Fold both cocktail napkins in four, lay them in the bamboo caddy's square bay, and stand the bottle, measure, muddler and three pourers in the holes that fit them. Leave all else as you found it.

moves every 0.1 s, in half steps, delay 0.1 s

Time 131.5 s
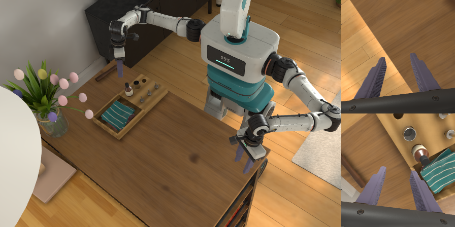C553 R406817558479597488524493403048e442785630 L546825417484598493456500590051e627778440

R450498591488468532500
R451498589488468532497e601512600 Le498500499
R451502589488468532500e607520586
R453510586485468533500e607528571 Le498502499
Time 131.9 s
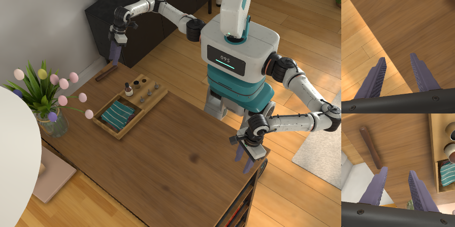C553 R395817577461587471549493413045e463787652 L546825417484598493456500590051e627778439

R460532574485468533500e602534555
R469552556488468532500e591540539
R476556539491474527500
R485544526493482519500
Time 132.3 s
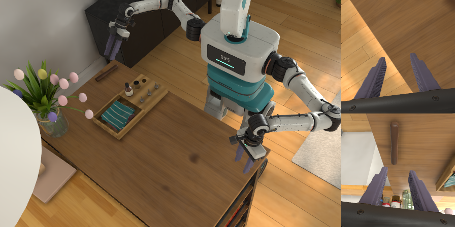C553 R388826590451574453568498427045e482795661 L546825417484598493456500590051e627778439

R492524514496490511500
hold
hold
R500500500
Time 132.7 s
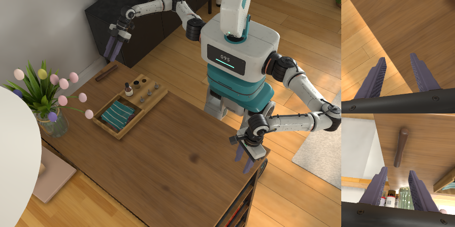C553 R387829592450570449571500430045e485798662 L546825417484598493456500590051e627778439

R500502500501500498497
R492516493501500498497
R485532486
R477550479
